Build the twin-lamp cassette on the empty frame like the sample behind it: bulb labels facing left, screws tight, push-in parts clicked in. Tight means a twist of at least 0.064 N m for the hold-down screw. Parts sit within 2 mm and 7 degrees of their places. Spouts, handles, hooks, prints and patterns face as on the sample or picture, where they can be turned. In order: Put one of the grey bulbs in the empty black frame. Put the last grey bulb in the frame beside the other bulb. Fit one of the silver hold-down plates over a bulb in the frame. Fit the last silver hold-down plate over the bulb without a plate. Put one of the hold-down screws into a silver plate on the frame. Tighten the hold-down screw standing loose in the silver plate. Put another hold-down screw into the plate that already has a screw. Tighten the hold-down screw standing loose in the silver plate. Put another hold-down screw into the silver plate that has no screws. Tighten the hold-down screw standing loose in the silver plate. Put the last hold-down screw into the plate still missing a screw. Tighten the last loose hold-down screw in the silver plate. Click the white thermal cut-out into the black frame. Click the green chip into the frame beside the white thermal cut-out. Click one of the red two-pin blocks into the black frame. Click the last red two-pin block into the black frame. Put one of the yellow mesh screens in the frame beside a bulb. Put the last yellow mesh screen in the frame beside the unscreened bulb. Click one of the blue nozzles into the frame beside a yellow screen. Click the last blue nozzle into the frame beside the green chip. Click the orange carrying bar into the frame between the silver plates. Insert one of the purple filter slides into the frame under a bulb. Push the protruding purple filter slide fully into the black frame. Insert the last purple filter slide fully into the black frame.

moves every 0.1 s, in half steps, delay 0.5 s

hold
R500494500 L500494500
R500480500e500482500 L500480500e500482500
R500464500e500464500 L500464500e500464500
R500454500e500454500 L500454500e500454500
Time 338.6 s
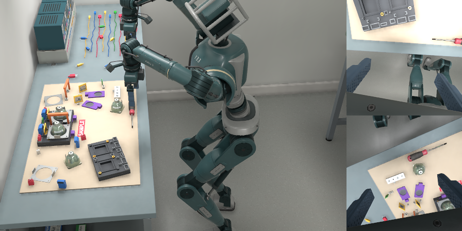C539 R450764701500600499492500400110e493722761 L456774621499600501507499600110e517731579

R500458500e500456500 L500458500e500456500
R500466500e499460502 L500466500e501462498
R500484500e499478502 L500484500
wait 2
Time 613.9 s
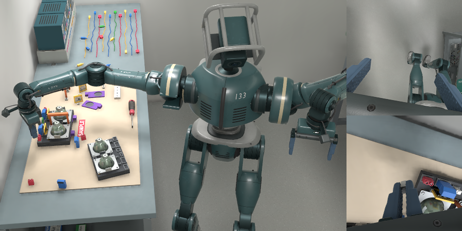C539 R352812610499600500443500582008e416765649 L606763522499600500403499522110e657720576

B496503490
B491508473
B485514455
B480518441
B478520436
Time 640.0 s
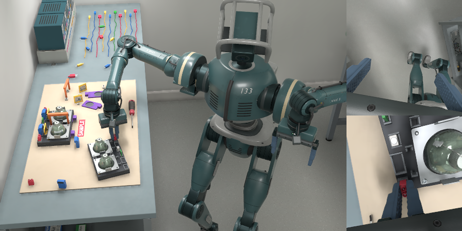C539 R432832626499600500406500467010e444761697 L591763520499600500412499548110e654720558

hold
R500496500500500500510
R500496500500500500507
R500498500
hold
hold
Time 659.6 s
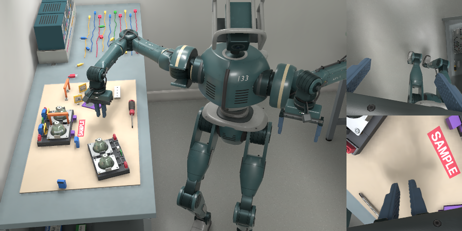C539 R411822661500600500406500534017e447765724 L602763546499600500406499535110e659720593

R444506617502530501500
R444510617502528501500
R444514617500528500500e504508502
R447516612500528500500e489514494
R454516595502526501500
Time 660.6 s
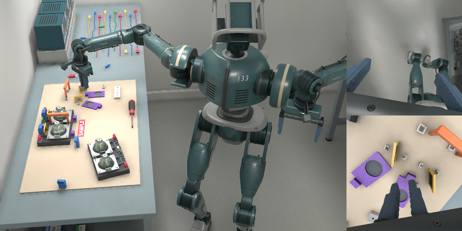C539 R385825718501600500433501575017e458765733 L601763546499600500407499535110e659720593

hold
hold
hold
hold
R498500499
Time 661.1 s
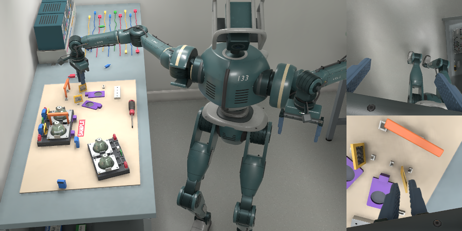C539 R381826726500600501439500579017e455765731 L602763546499600500406499535110e659720593

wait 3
R502506501
R502512501500502500500
R502522501
R500528500
R500526500
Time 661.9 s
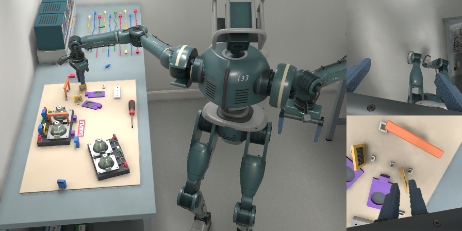C539 R381826726500600501439500579017e455765731 L602763546499600500406499535110e659720593

R500518500
R500510500
hold
R500500500
R500498500499500502483
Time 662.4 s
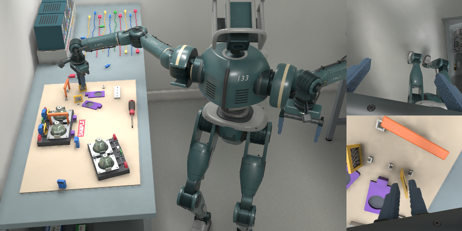C539 R381832726500600501439500579017e455767731 L602763546499600500406499535110e659720593

hold
R500500500500500500500
hold
hold
hold
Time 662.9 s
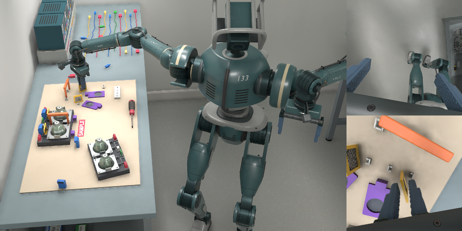C539 R381833726500600500439500579012e455767731 L602763546499600500406499535110e659720593

R500486500
R502466496500498500500e507492504
R508438484500494500500e508484506
R516420466500490500500e511476508
R528428440500482500500e513474509
R537452418500472500500e513482509
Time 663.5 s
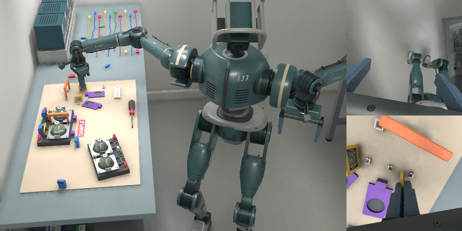C539 R381831726500600500439500579002e455767731 L601763546499600500406499535110e659720593

R547476396500466500500e510494507
R551492382498462499500
R555500375498460499500
R555500375499460497500
R556500374499460497500e474506481
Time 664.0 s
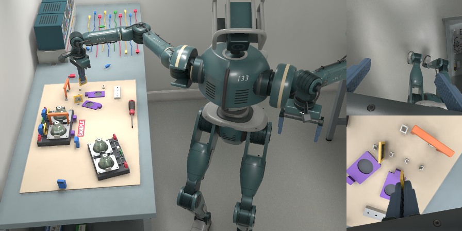C539 R386816714499600501429499571002e459762733 L602763546499600500407499535110e659720593

R555500375498460499500
R553500374498460499500
R555500375500460500500
R556500374500460500500
R554500377498460499500e441512437
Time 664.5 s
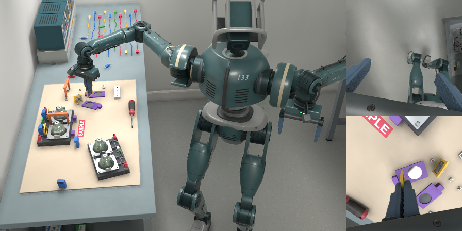C539 R402815680500600501408499539002e457761732 L602763546499600500406499535110e659720593

R554500377499460497500e435522422
R554502377498460499500
R554506377500460500500
R551514387500464500500
R542522404498470499500
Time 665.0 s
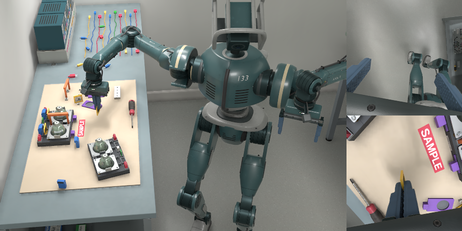C539 R416815648500600500400500504002e443763719 L602763546499600500406499535110e659720593

R532528427498476499500
R521528452498484499500
R513524475500492500500
R505516491
R501510498
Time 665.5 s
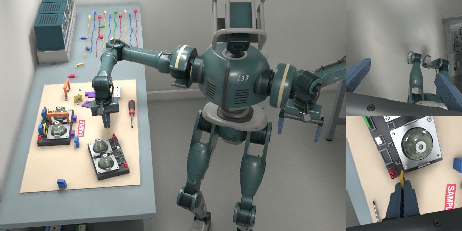C539 R428818619500600500404500473002e429767696 L602763546499600500406499535110e659720593

hold
hold
hold
hold
hold
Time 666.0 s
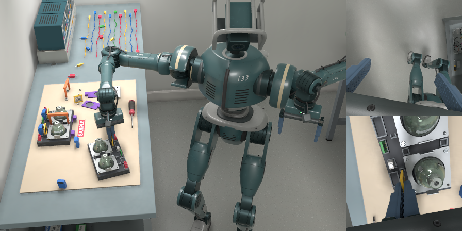C539 R430823615500600500406500467002e427769689 L602763546499600500406499535110e659720593

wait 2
R499502502
R499506502
R501512503
R502512501
R500512500
R500514500
R500514500
R500512500
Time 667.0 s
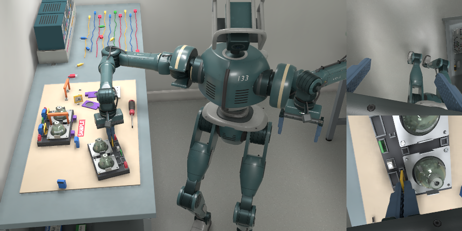C539 R430824615500600500405500467002e427769689 L602763546499600500406499535110e659720593

R500510500
hold
hold
R498500499500500500500
hold
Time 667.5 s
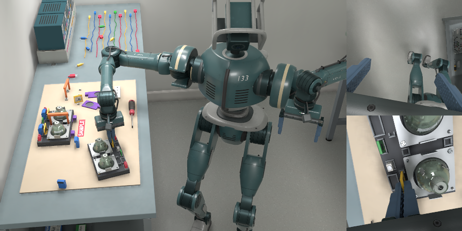C539 R430827615500600500405500467002e427769689 L602763546499600500406499535110e659720593

hold
hold
hold
R500500500500500500510
hold
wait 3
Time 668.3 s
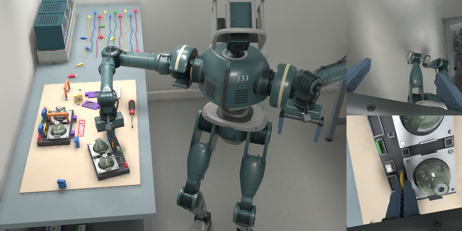C539 R430827615500600500405500467003e427769689 L602763546499600500406499535110e659720593

hold
hold
hold
hold
hold
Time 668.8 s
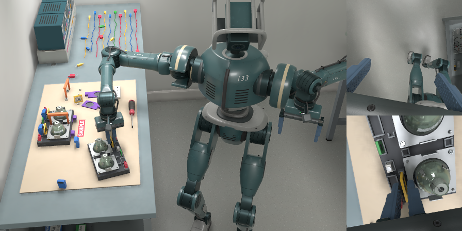C539 R430827615500600500405500467012e427769689 L602763546499600500406499535110e659720593

hold
hold
hold
hold
hold
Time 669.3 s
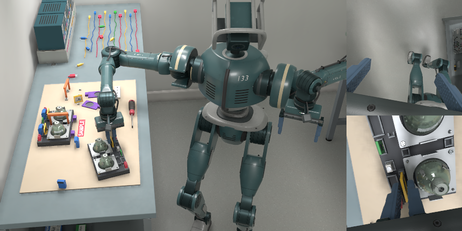C539 R430827615500600500405500467012e427769689 L602763546499600500406499535110e659720593

hold
hold
R500488500
R499476502
R497468505500502500500
